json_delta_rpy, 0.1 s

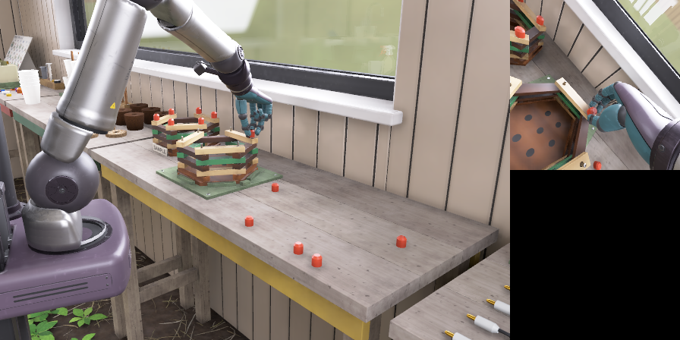R 516 311 121, 3 3 -100, 81 59 4, 12, tips 15 38 124, 23 67 126, 4 63 125, -10 40 66, -22 39 60. Base. Camera 91 -819 422, 34 88 -32, 93 -36 -1

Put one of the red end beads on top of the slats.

{"arm": {"grip": 0.36, "thumb": {"thumb_x": 0.1, "thumb_y": -6.4, "thumb_z": 0.0}, "index": {"index_x": 0.1, "index_y": 3.0, "index_z": 0.0}, "middle": {"middle_x": 0.5, "middle_y": 3.9, "middle_z": 0.0}}}
